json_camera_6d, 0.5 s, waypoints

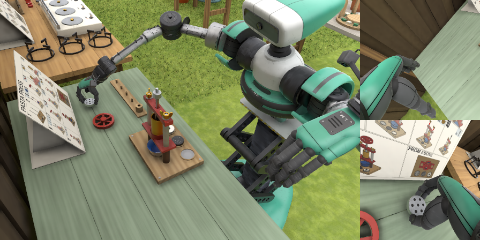R -411 -87 1270, -6 74 67, -97 -19 12, 43, tips 15 16 125, 24 74 125, 6 74 125, -10 40 59, -21 39 53. L 225 85 525, -3 74 67, 97 -13 19, 96, tips 15 12 123, 21 -106 124, 4 -106 125, -13 -107 122, -28 -104 102. Base. Camera 1592, 3 -74 -67
{"right": {"position": [-0.411, -0.087, 1.270], "rotation": [-0.218, 0.646, -0.731, -0.974, -0.189, 0.123], "gripper": 0.043, "thumb": [0.015, 0.016, 0.125], "index": [0.024, 0.074, 0.125], "middle": [0.006, 0.074, 0.125], "ring": [-0.010, 0.040, 0.059], "little": [-0.021, 0.039, 0.053]}, "left": {"position": [0.225, 0.085, 0.525], "rotation": [-0.232, -0.657, 0.717, 0.972, -0.134, 0.192], "gripper": 0.096, "thumb": [0.015, 0.012, 0.123], "index": [0.021, -0.106, 0.124], "middle": [0.004, -0.106, 0.125], "ring": [-0.013, -0.107, 0.122], "little": [-0.028, -0.104, 0.102]}, "base": [0.000, 0.000, 0.000]}

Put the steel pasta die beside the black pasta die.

{"right": {"position": [-0.309, -0.126, 1.224], "rotation": [-0.155, 0.657, -0.738, -0.987, -0.143, 0.079], "gripper": 0.028, "thumb": [0.016, 0.032, 0.122], "index": [0.023, 0.066, 0.124], "middle": [0.006, 0.066, 0.123], "ring": [-0.010, 0.041, 0.057], "little": [-0.021, 0.041, 0.051]}, "left": {"position": [0.226, 0.085, 0.525], "rotation": [-0.232, -0.657, 0.717, 0.972, -0.133, 0.193], "gripper": 0.096, "thumb": [0.015, 0.012, 0.123], "index": [0.021, -0.106, 0.124], "middle": [0.004, -0.106, 0.125], "ring": [-0.013, -0.107, 0.122], "little": [-0.028, -0.104, 0.102]}, "base": [0.000, 0.000, 0.000]}
